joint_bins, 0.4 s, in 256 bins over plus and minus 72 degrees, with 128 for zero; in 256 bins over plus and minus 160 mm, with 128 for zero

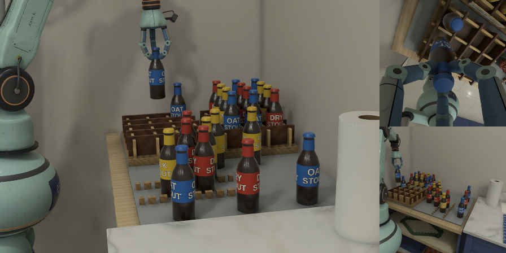R joints -32 15 86 -5 73 124, 434 251 299, 4 -2 -100, -1 -100 2, 19, tips 0 -18 145, 15 9 145, -15 9 145. Torso joints 317. Base. Camera 226 -1505 511, 17 95 -25, 98 -18 -3

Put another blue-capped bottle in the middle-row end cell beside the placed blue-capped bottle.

128 130 137 128 117 129 36 128 128 128 128 128 128 128 128 128 128 128 128 128
